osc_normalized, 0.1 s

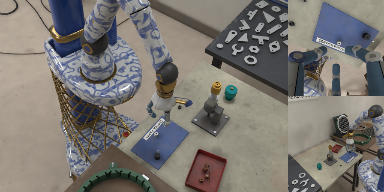R 428 59 130, -1 0 -100, 16 -99 0, 43, tips 0 -30 147, 26 14 146, -25 15 146. Base. Camera 983 -476 1213, -49 39 -78, 60 80 2

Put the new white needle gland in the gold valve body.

[-0.003, -0.032, -0.103, -0.004, 0.001, 0.031, 0.39, 0.000, 0.000, 0.000, 0.000, 0.000, 0.000, 0.000, 0.000, 0.000, 0.000, 0.000, 0.000]
